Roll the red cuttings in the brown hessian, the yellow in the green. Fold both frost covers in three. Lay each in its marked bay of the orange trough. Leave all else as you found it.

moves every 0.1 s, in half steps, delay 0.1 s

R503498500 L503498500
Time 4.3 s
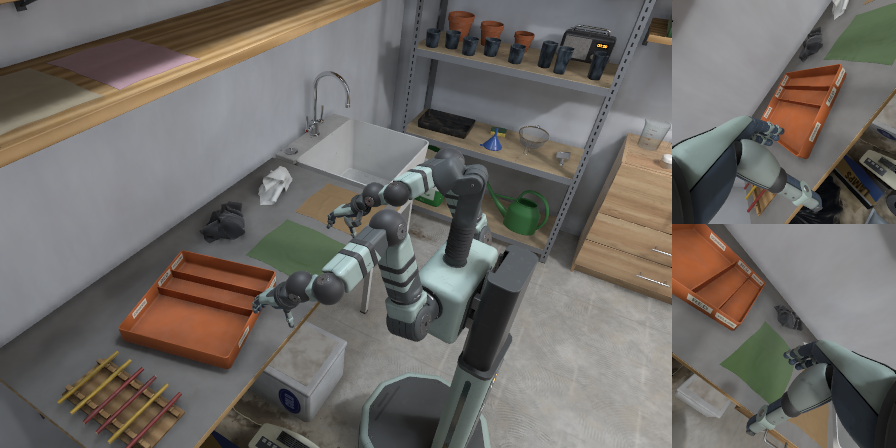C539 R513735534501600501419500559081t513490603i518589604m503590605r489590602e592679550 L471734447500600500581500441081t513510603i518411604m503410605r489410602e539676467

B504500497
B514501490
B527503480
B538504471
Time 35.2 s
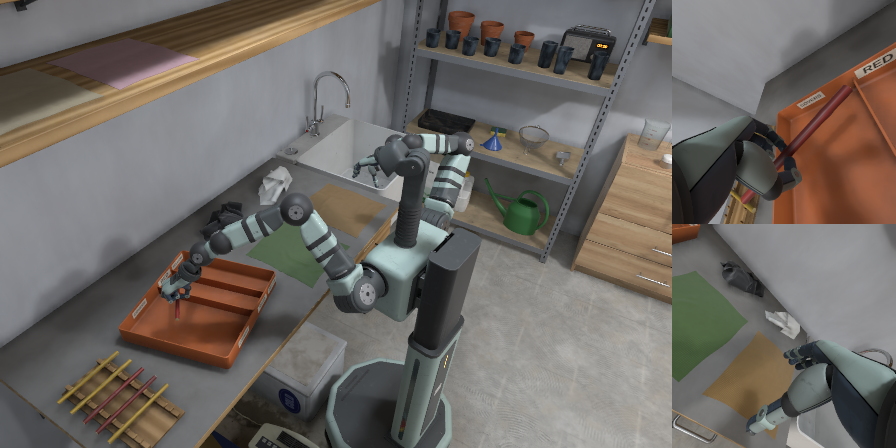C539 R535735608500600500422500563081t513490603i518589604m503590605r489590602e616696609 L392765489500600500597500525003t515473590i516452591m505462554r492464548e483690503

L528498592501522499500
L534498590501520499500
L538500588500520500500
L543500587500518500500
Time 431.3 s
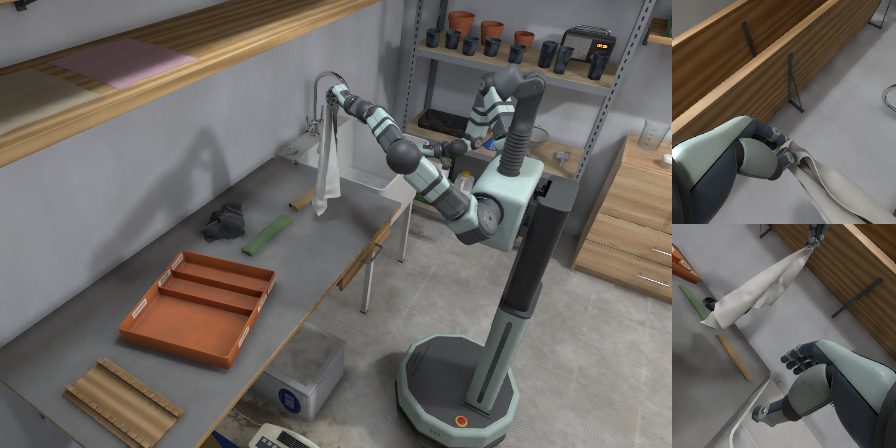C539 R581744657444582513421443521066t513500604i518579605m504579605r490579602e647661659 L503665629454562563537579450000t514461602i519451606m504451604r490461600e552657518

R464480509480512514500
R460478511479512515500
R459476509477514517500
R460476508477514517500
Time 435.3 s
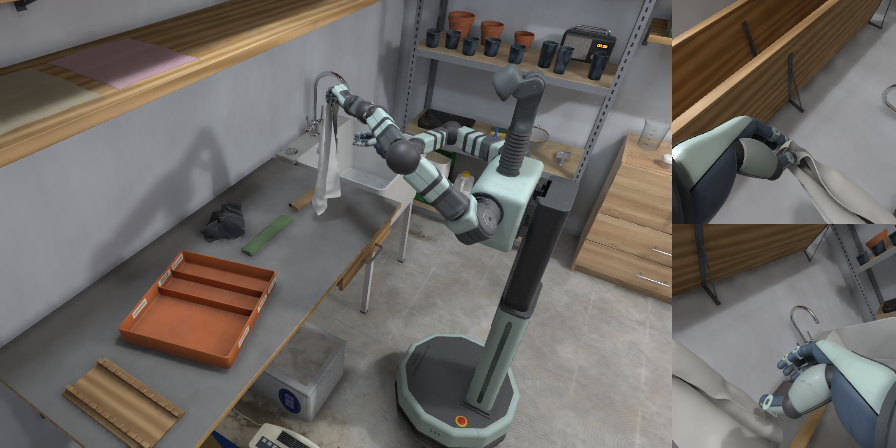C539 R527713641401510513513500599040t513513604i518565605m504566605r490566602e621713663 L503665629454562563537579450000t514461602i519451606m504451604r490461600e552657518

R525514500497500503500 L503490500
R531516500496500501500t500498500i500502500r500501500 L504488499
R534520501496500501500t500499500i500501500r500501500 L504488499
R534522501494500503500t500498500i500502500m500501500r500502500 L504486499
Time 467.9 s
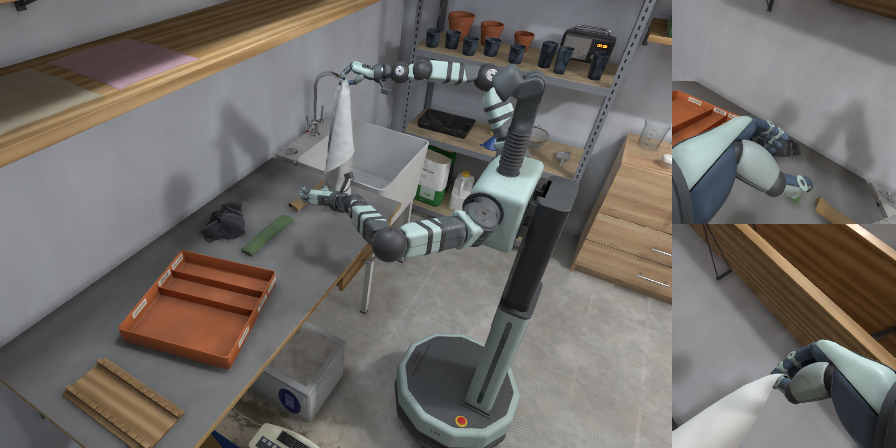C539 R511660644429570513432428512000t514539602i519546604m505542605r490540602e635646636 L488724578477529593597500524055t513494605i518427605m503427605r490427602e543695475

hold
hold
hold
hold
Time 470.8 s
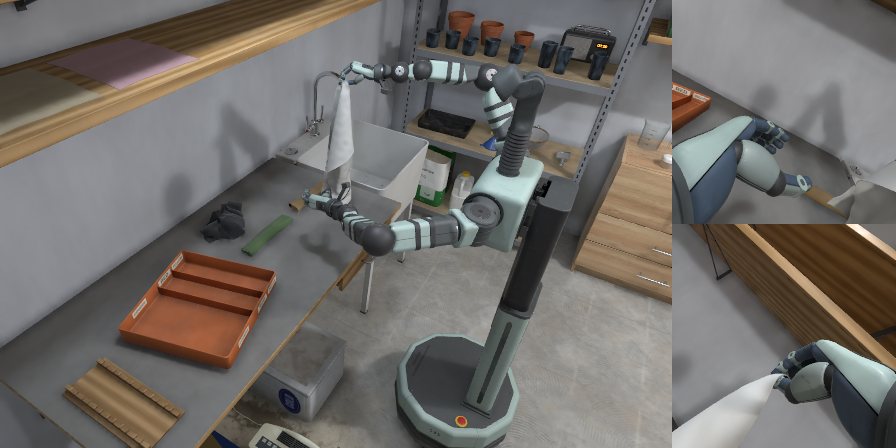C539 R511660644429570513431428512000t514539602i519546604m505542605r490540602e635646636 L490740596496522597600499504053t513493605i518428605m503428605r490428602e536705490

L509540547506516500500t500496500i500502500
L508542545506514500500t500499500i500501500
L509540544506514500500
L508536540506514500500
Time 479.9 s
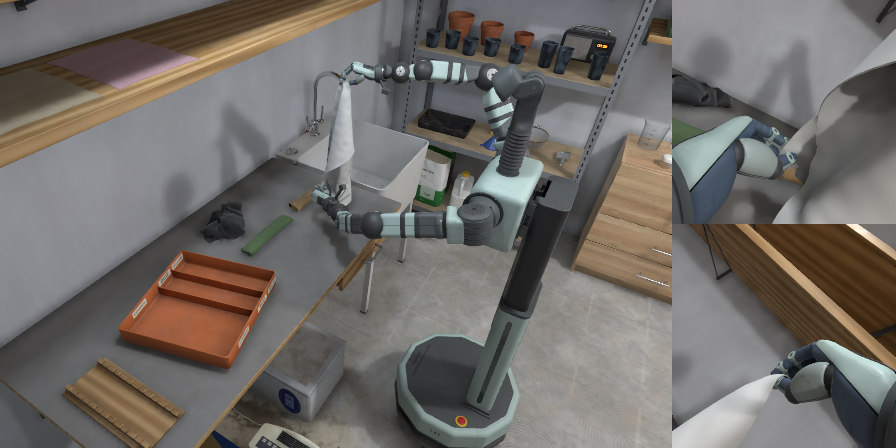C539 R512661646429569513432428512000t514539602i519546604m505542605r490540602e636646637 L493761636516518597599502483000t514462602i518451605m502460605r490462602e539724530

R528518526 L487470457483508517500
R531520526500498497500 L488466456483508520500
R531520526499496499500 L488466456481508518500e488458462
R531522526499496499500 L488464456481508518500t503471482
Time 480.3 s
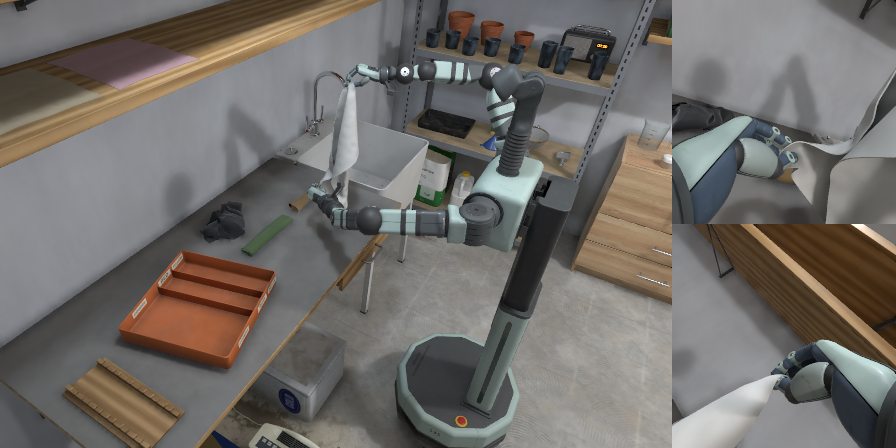C539 R518665651430571511430429511000t514539602i519546604m505542605r490540602e641647642 L490756628518532593597511478000t515462602i519451605m503462605r490462602e535714523

R531524523500496497500 L491464456480510519500
R532524522 L494464456480510519500
R531526520500498497500 L495462455480508519500
R531526517500498497500 L496462456480508519500
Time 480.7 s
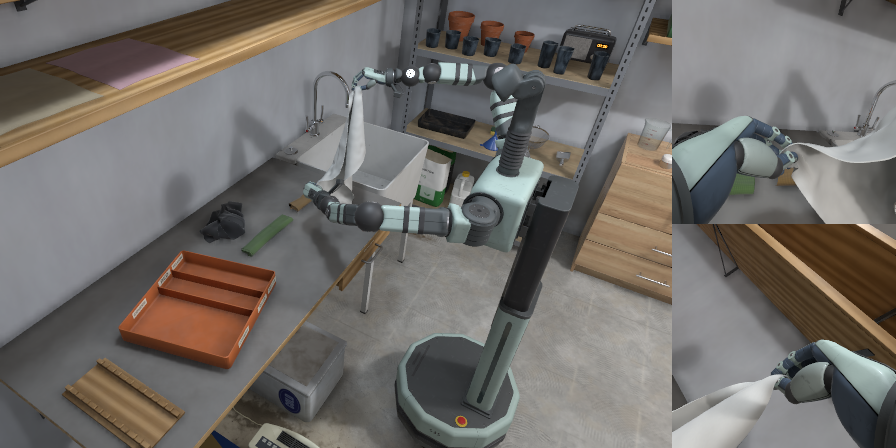C539 R524670657431572509429431509000t514539602i519546604m505542605r490540602e647649647 L488749618518547586593521469000t515461602i520451605m503463604r490462602e534703514

R531526517500496497500 L499460459480510519500
R529528516 L502460459480510519500t503471481
R530530513499498499500 L505460459480510522500
R530530510499496499500 L508460462478510521500
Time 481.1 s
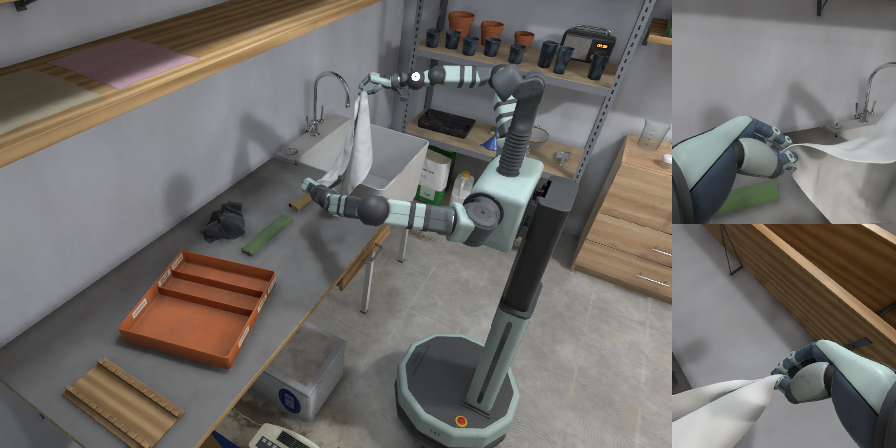C539 R531678661432573508427432508000t514539602i519546604m505542605r490540602e654653652 L487740607514564576586530459000t515461602i520451605m503465603r490462602e536689505

R531530509500496497500 L509458461480508519500
R531530509 L512458461480508519500
R531530506501498499500 L513460459480508519500
R531530503500496497500 L515460461481510518500
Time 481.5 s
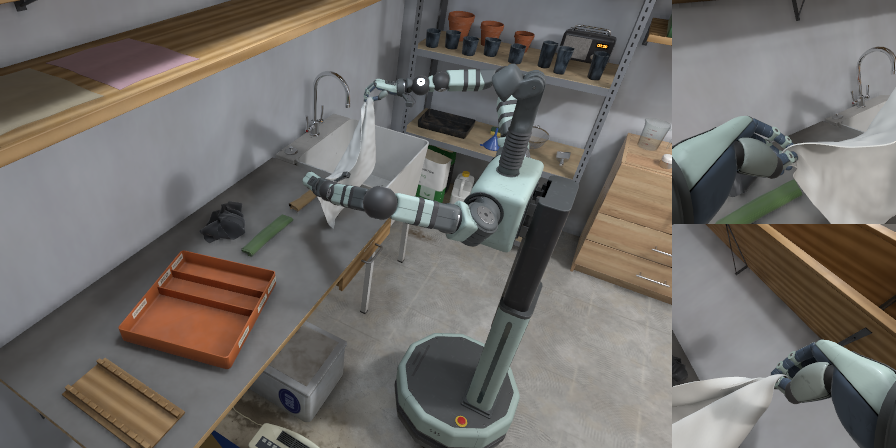C539 R536683663433574506426433507000t514539602i519546604m505542605r490540602e658655655 L489733600509575566579534450000t515461602i520451606m504465603r490462602e538681500

R530530502 L516462462481508518500t503473482
R530532502 L519462462481508518500
R531530500500498500500 L519460462483508517500
R533530499500496497500e522524517 L522462462483508517500
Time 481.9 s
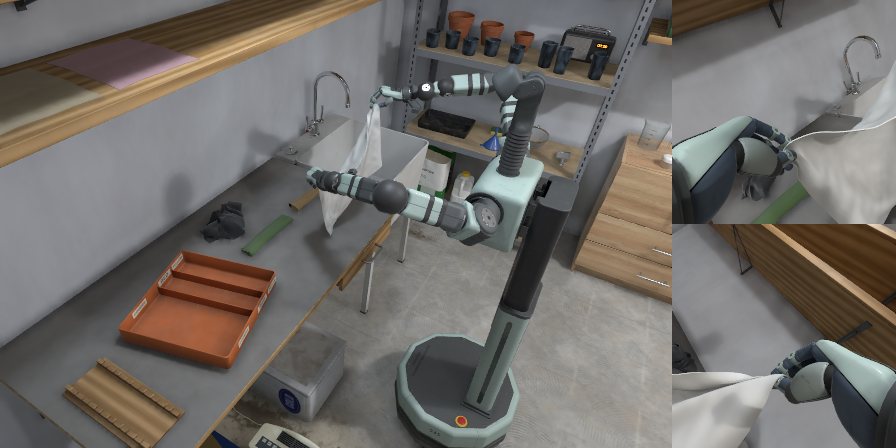C539 R543691664434575505425434505000t514539602i519546604m505542605r490540602e665659659 L493724590501585553570537439000t515459602i520451606m504466602r490462602e545670492

R531530498 L523464464483508517500
R530532496 L525462465483508517500
R530532493500498500500 L526462464483506517500e527474474
R530532491 L527464465483506517500
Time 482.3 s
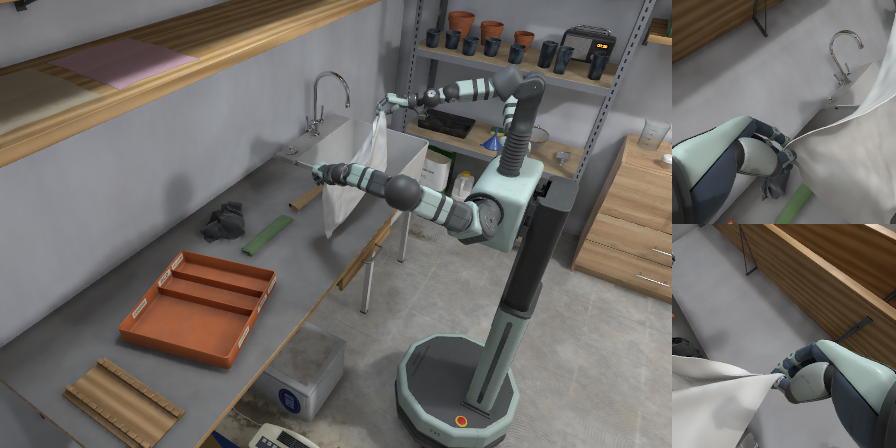C539 R549697664435576504424435504000t514539602i519546604m505542605r490540602e669663661 L497717583494590543563537432000t515459602i520451606m504466602r490462602e550664487

R528530489500498497500 L529466466484506515500
R527528491500498497500 L529468469486506514500
R523524492 L524472474489506511500
R516520493500498500500 L520478481490504510500
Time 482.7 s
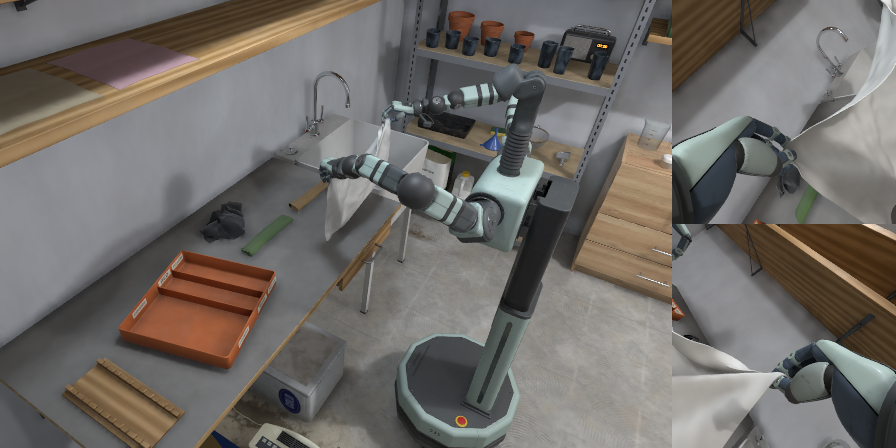C539 R555704662436576503424436503000t514539602i519546604m505542605r490540602e674667663 L502710576485593533555536425000t515459602i520451606m504466602r490462602e557659482

R510512496 L511486489494502506500
R506504497
hold
hold
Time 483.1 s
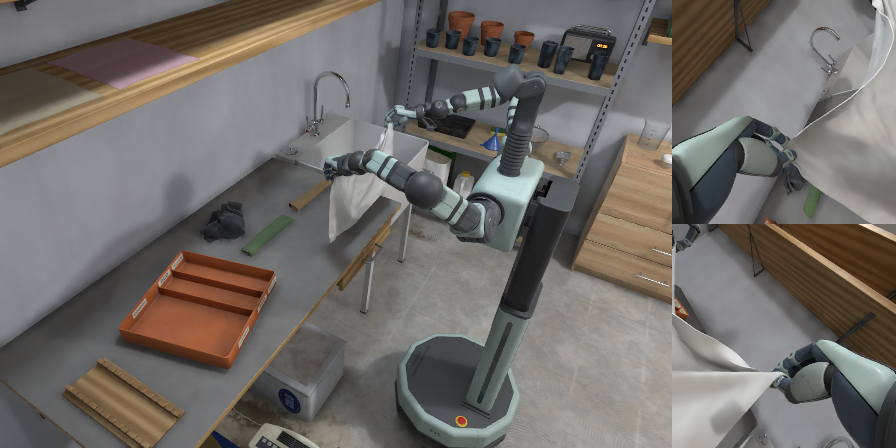C539 R557707661436576502424436503000t514539602i519546604m505542605r490540602e676669664 L505707574481594529552535422000t515459602i520451606m504466602r490462602e560657480

hold
hold
hold
L503498497
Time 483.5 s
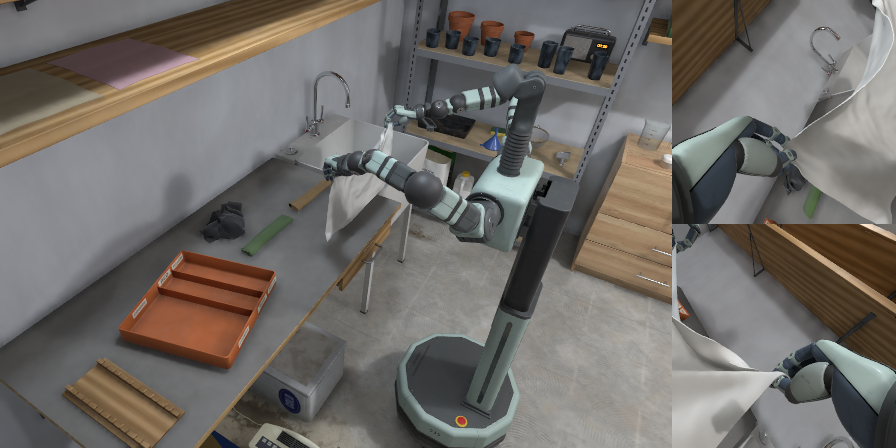C539 R557707661436577502424436503000t514539602i519546604m505542605r490540602e676669664 L505707574481594529552535422000t515459602i520451606m504466602r490462602e560657480

hold
hold
hold
hold
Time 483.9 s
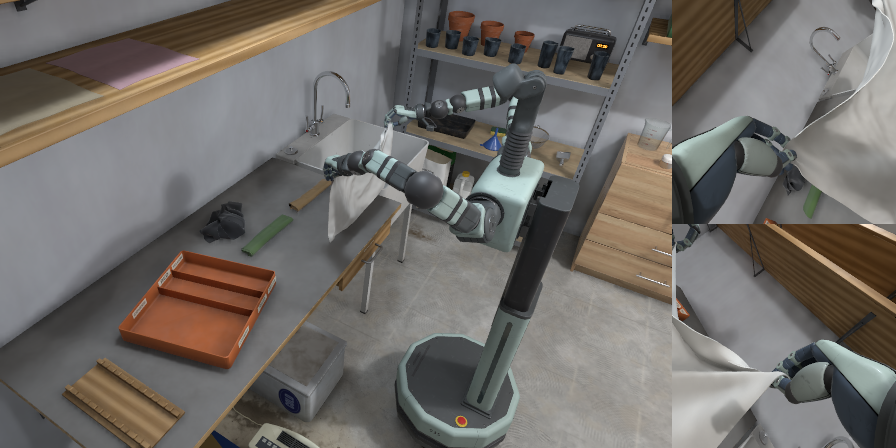C539 R557707661436577502424436503000t514539602i519546604m505542605r490540602e676669664 L505707573481594529552535422000t515459602i520451606m504466602r490462602e560657480

hold
hold
hold
hold
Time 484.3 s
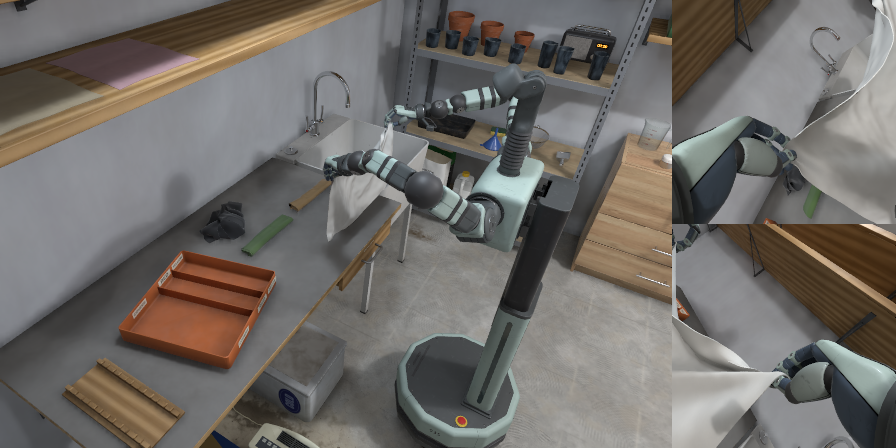C539 R557707661436577502424436503000t514539602i519546604m505542605r490540602e676669664 L505707573481594529552535422000t515459602i520451606m504466602r490462602e560657480

hold
hold
hold
hold
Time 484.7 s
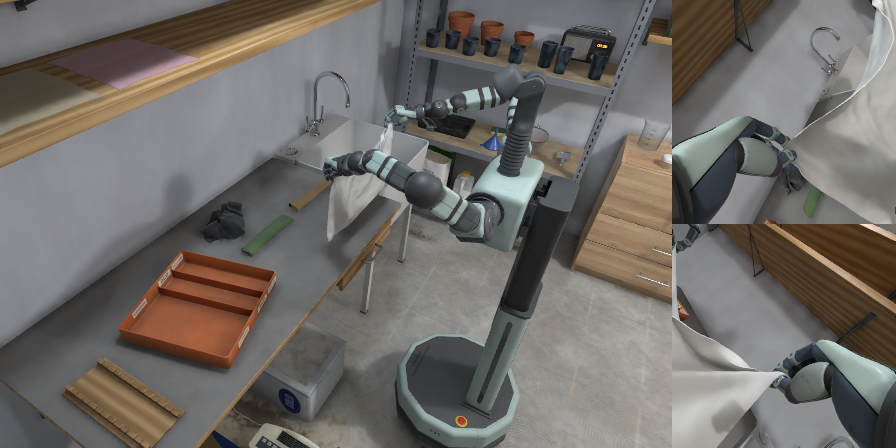C539 R557707661436577502424436503000t514539602i519546604m505542605r490540602e676669664 L505707573481594529552535422000t515459602i520451606m504466602r490462602e560657480

hold
hold
hold
hold
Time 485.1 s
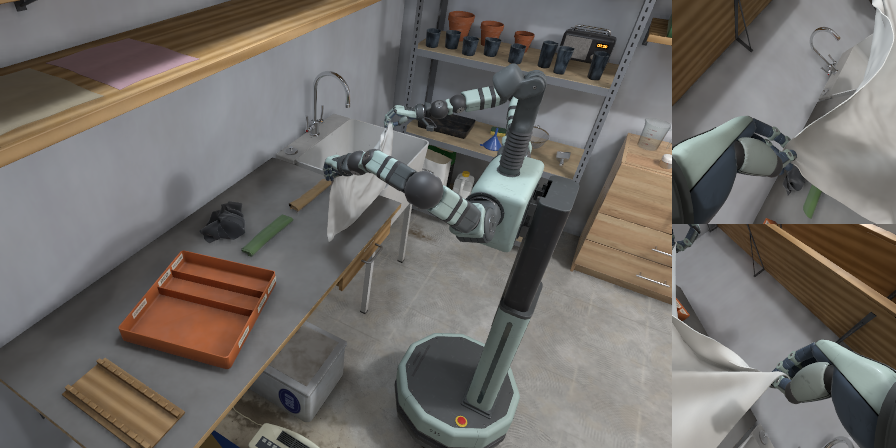C539 R557707661436577502424436503000t514539602i519546604m505542605r490540602e676669664 L505707573481594529552535422000t515459602i520451606m504466602r490462602e560657480

hold
hold
hold
hold
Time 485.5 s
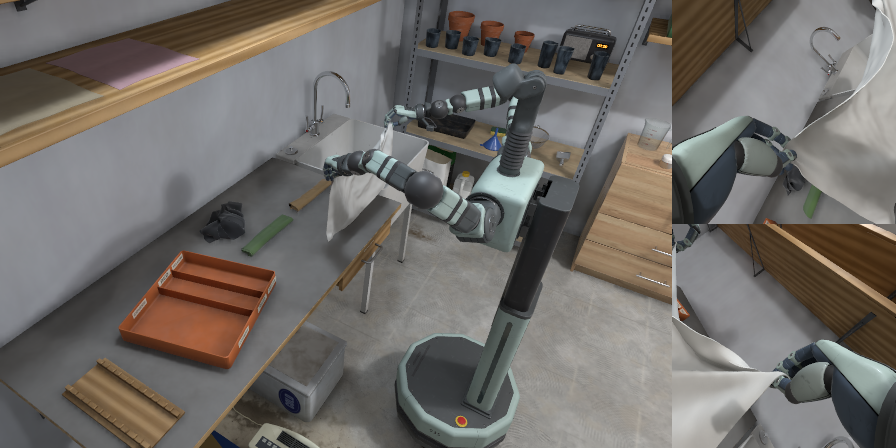C539 R557707661436577502424436503000t514539602i519546604m505542605r490540602e676669664 L505707573481594529552535422000t515459602i520451606m504466602r490462602e560657480

hold
hold
hold
hold
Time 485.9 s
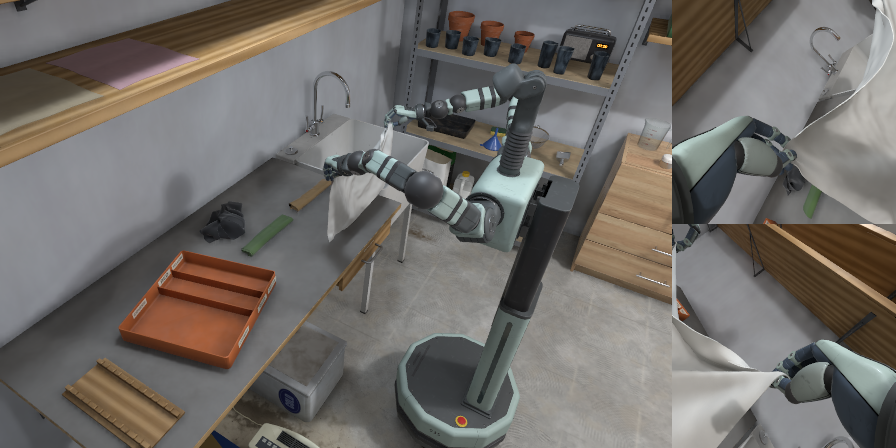C539 R557707661436577502424436503000t514539602i519546604m505542605r490540602e676669664 L505707573481594529552535422000t515459602i520451606m504466602r490462602e560657480

hold
hold
hold
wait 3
R506500497 L504502496
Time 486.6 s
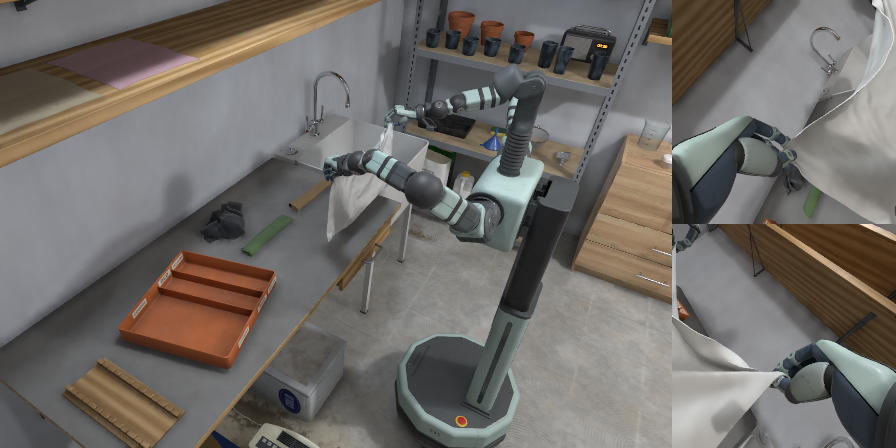C539 R557707661436577502424436503000t514539602i519546604m505542605r490540602e676669664 L505707573481594529552535422000t515459602i520451606m504466602r490462602e560657480

R511504495 L507506493
R516510493 L511508489
R520512492 L513508487
R521514493e515522507 L514510486
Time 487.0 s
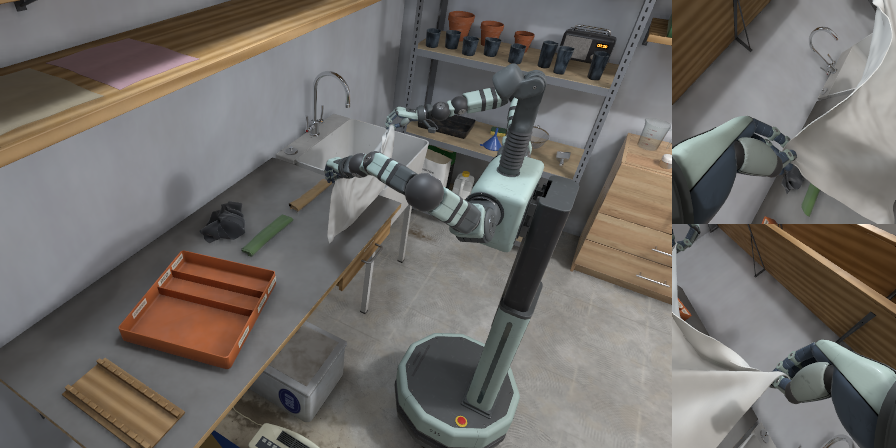C539 R559709660436577502423436503000t514539602i519546604m505542605r490540602e678670665 L506709572481594529552535422000t515459602i520451606m504466602r490462602e560658478

R523516492e518530510 L514512486
R523516492e521534510 L514514486
R521516493e520534509 L514514486
R521514493e518534507 L514512486
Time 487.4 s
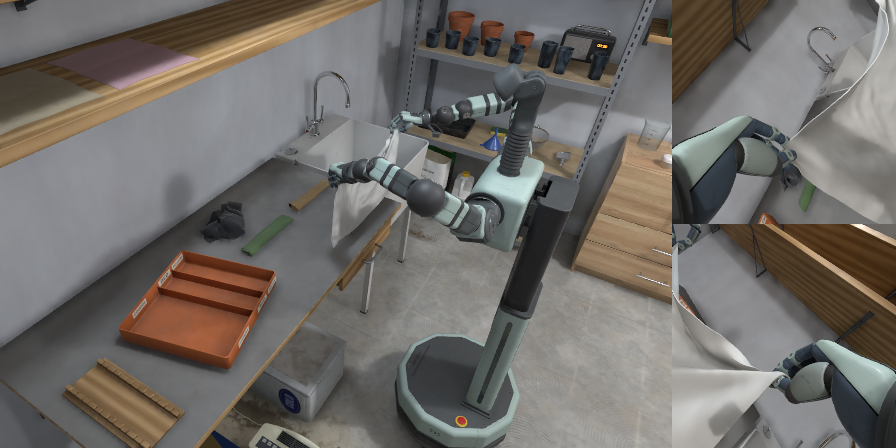C539 R564713659436576502424436503000t514539602i519546604m505542605r490540602e682676666 L509712569481594529552535422000t515459602i520451606m504466602r490462602e561659475

R520514492e518534507 L512510486e496518484
R517512492e514532506 L509508489e492520486
R511508495e510526504 L509506492e493518490
R507504496 L506504494
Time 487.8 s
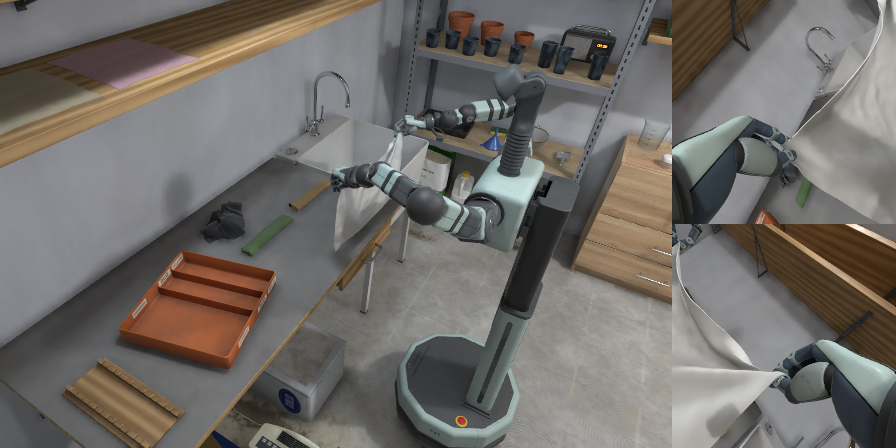C539 R567715657435576502424435503000t514539602i519546604m505542605r490540602e687684668 L511714567481594529552535422000t515459602i520451606m504466602r490462602e561663471

hold
hold
hold
hold
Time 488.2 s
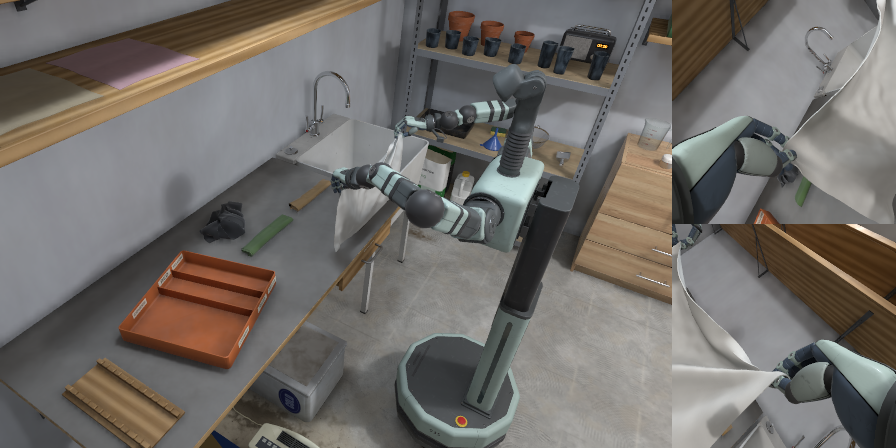C539 R567716657436577502423436503000t514539602i519546604m505542605r490540602e687686668 L511715567481594529552534422000t515459602i520451606m504466602r490462602e560664470

hold
B499504500
B495515500
L500498494 B491529500
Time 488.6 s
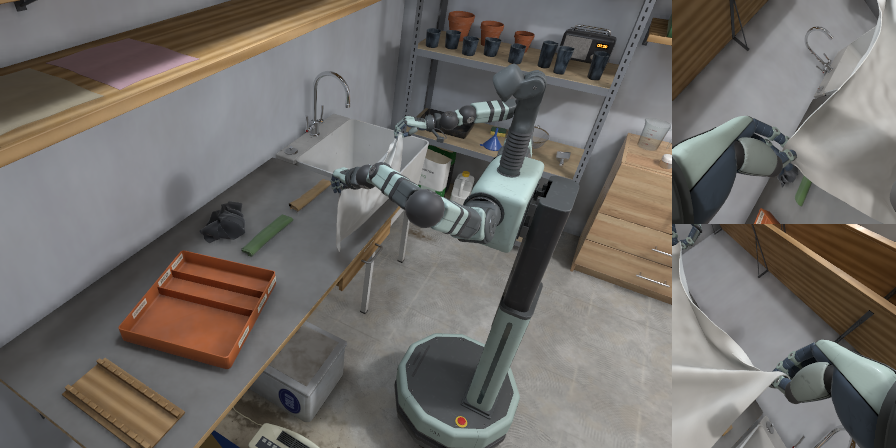C539 R567716657436577502424436503000t514539602i519546604m505542605r490540602e687686668 L511715567481594529552534422000t515459602i520451606m504466602r490462602e560664470

B487541501
B484550501
B483556501
B483556501
